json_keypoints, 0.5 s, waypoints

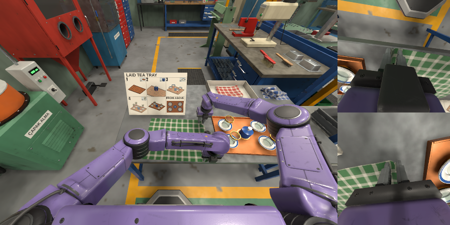R 597 -229 814, 0 1 -100, -6 -100 -1, 19. L 337 -213 814, 1 0 -100, 6 100 0, 19. Base. Head 0 50. Camera 127 0 1466, 64 0 -77, 0 -100 0
{"right": {"points": [596.9, -229.8, 933.7, 597.9, -209.4, 813.8, 595.7, -248.7, 813.6]}, "left": {"points": [336.4, -212.6, 933.7, 338.3, -193.4, 813.7, 336.1, -232.8, 813.8]}, "base": [0.0, 0.0, 0.000], "head": [0.002, 0.872]}

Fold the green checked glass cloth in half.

{"right": {"points": [596.9, -229.5, 932.0, 598.0, -214.8, 812.0, 596.4, -244.0, 812.0]}, "left": {"points": [337.3, -212.2, 931.9, 338.8, -198.3, 811.8, 337.1, -227.7, 812.0]}, "base": [0.0, 0.0, 0.001], "head": [0.007, 0.871]}
